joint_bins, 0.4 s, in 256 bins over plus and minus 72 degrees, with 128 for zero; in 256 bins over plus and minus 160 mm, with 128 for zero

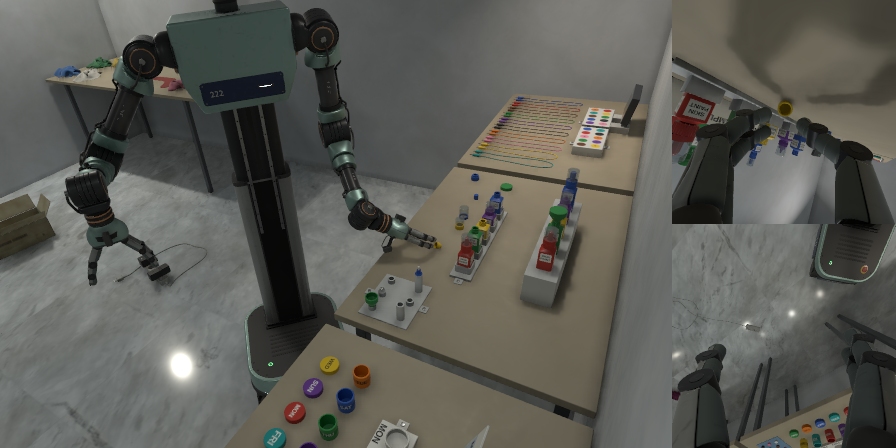R joints 0 37 109 39 -105 -90, 410 -387 222, 0 0 -100, -21 98 0, 126, tips 0 -75 146, 12 74 147, -12 74 147. L joints -12 4 76 -59 -70 38, 326 465 39, 10 84 -53, -96 -6 -27, 27, tips 0 23 146, 12 -21 146, -12 -22 147. Torso joints 901. Base. Camera 1419 -7 897, -82 14 -55, 23 97 -9

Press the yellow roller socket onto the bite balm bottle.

128 128 128 128 128 128 255 128 128 128 128 128 128 128 128 128 128 128 128 128 128 128 55 128 128 128 128 128 128 128 128 128 128 128 128 128
